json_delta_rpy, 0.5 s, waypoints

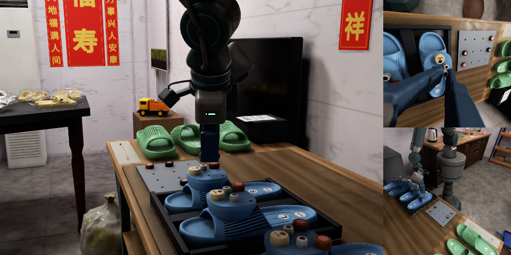R 444 393 125, -3 40 -92, -7 91 40, 10. Camera 489 -287 322, -11 97 -22, 99 11 0

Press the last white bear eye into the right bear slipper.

{"arm": {"position": {"x": 10.7, "y": -13.0, "z": -7.5}, "rotation": {"roll": -0.2, "pitch": -0.1, "yaw": 0.0}, "grip": 0.09}}
